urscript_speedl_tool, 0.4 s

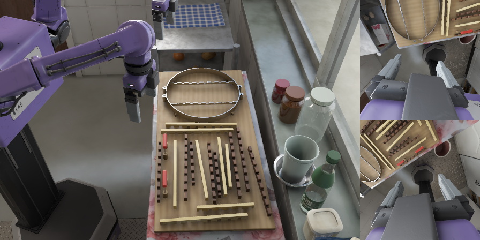R -105 683 704, 0 100 0, -35 0 -94, 94. L -60 716 1123, 0 100 0, -34 0 -94, 94. Base. Camera 1074, -1 73 69, 100 1 0

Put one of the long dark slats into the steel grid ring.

speedl(in_tool([-0.001, -0.001, 0.000, 0.00, 0.00, 0.00]), a=5) # right
rq_move(0) # right
speedl(in_tool([-0.001, -0.001, 0.000, 0.00, 0.00, 0.00]), a=5) # left
rq_move(0) # left
set_base([0.008, 0.000, -0.032])
